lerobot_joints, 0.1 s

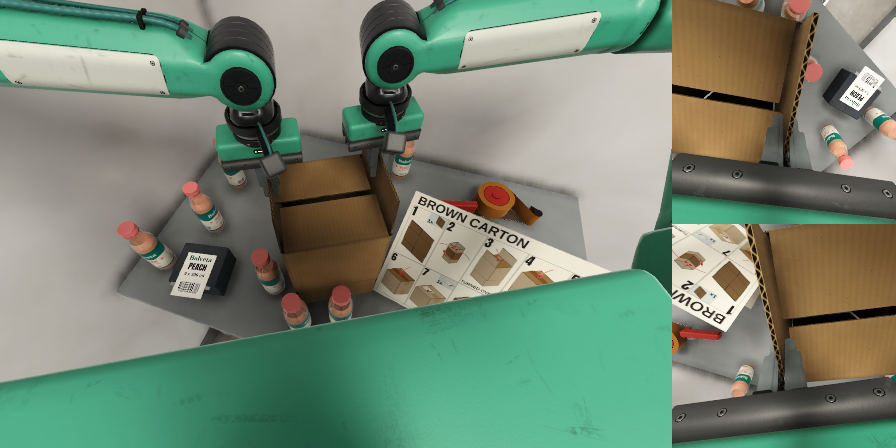R joints 108 40 -103 123 100 -84 -102, 458 -144 366, 1 -4 -100, -5 100 -4, 3. L joints 108 25 -101 118 102 -82 -87, 444 44 366, 0 4 -100, -4 100 4, 3. Torso joints 732. Base. Head -10 58. Camera 124 -13 748, 51 -9 -85, -17 -99 0
{"right_j1.pos": 107.6, "right_j2.pos": 40.4, "right_j3.pos": -102.5, "right_j4.pos": 123.5, "right_j5.pos": 99.8, "right_j6.pos": -84.0, "right_j7.pos": -101.6, "right_grip.pos": 3, "left_j1.pos": 107.7, "left_j2.pos": 24.8, "left_j3.pos": -101.5, "left_j4.pos": 118.5, "left_j5.pos": 102.4, "left_j6.pos": -81.5, "left_j7.pos": -87.1, "left_grip.pos": 3, "t1.pos": 732.1, "forward.pos": 0.0, "left.pos": 0.0, "turn_left.pos": 0.0, "pan.pos": -9.9, "tilt.pos": 58.3}

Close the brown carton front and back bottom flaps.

{"right_j1.pos": 107.0, "right_j2.pos": 40.6, "right_j3.pos": -101.3, "right_j4.pos": 121.6, "right_j5.pos": 100.5, "right_j6.pos": -82.6, "right_j7.pos": -103.9, "right_grip.pos": 1, "left_j1.pos": 107.1, "left_j2.pos": 25.8, "left_j3.pos": -100.4, "left_j4.pos": 117.0, "left_j5.pos": 102.3, "left_j6.pos": -80.3, "left_j7.pos": -89.6, "left_grip.pos": 0, "t1.pos": 732.2, "forward.pos": 0.1, "left.pos": -0.1, "turn_left.pos": 0.0, "pan.pos": -9.9, "tilt.pos": 58.3}
